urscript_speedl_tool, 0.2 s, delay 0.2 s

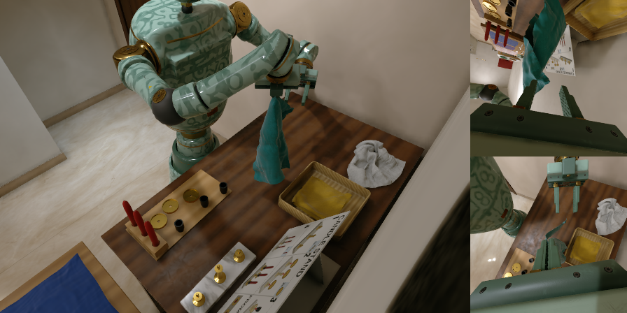R 104 478 712, 8 85 53, 99 -3 -10, 2. L 185 577 813, -27 33 -90, 96 1 -28, 45. Base. Camera 897, -2 72 69, 100 2 0

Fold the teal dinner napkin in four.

speedl(in_tool([0.000, 0.000, 0.000, 0.00, 0.00, 0.00]), a=5) # right
rq_move(248) # right
speedl(in_tool([0.001, -0.013, 0.077, 0.01, 0.01, 0.01]), a=5) # left
rq_move(163) # left
set_base([0.000, 0.000, 0.00])
